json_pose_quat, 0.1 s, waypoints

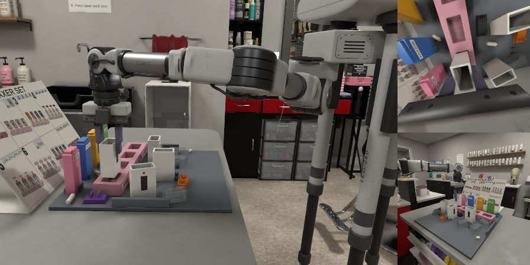R 795 107 125, 0 -1 -100, -100 5 0, 36. Base. Camera 589 871 379, -3 -96 -26, -100 3 2
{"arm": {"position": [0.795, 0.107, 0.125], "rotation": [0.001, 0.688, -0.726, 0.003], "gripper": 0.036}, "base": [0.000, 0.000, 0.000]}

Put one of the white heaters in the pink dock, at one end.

{"arm": {"position": [0.795, 0.107, 0.105], "rotation": [0.000, 0.683, -0.730, 0.002], "gripper": 0.024}, "base": [0.000, 0.000, 0.001]}
